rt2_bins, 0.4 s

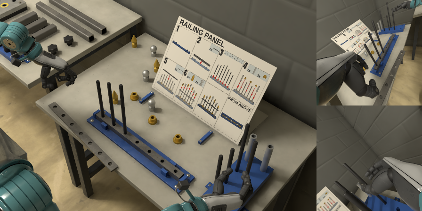R 552 -500 196, 94 32 -9, 32 -95 0, 25, tips 15 27 125, 24 67 125, 7 66 125. L 456 148 171, -15 -21 -97, -82 58 0, 23, tips 17 -20 107, 16 -74 108, 6 -43 74. Base. Camera -44 -760 1117, 51 47 -73, 67 -74 0

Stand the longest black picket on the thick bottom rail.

0 149 119 95 127 128 124 188 128 128 128 128 128 128 128 128 128 128 128 128 128 128 128 193 128 128 128 128 128 128 128 128 128 128 128 128
